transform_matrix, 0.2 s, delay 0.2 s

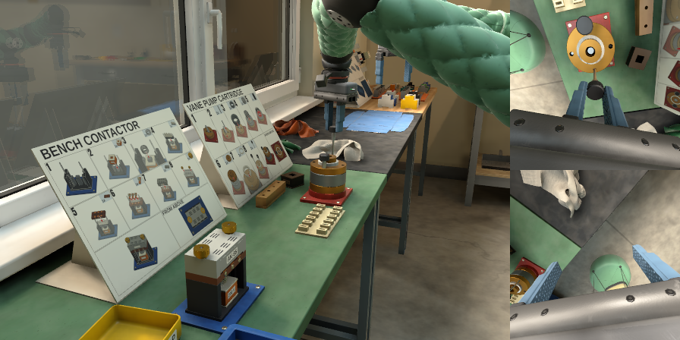R 756 -249 280, 0 1 -100, -32 -95 0, 110. L 750 100 187, 0 0 -100, 99 -11 0, 24. Camera 51 1210 474, 63 -71 -30, -75 -66 -1
right matrix: 0.946 -0.324 -0.003 0.756 -0.324 -0.946 0.006 -0.249 -0.005 -0.005 -1.000 0.280; gripper: 0.110
left matrix: 0.108 0.994 -0.003 0.750 0.994 -0.108 0.001 0.100 0.001 -0.003 -1.000 0.187; gripper: 0.024

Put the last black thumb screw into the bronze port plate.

right matrix: 0.946 -0.323 -0.003 0.756 -0.323 -0.946 0.005 -0.249 -0.005 -0.004 -1.000 0.280
left matrix: 0.108 0.994 -0.003 0.750 0.994 -0.108 0.001 0.100 0.000 -0.003 -1.000 0.178; gripper: 0.000
